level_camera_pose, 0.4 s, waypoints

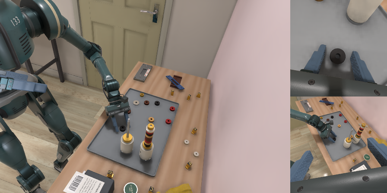R -264 329 395, 65 56 52, 73 -28 -62, 110. L -33 737 600, 33 72 -61, -88 -1 -48, 51. Base. Camera 758, 7 66 75, 99 -10 0
R434582349565556552573472438110 L492684400533572439412499452051 B500500500

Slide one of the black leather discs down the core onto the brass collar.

L492684400533572439412499452023
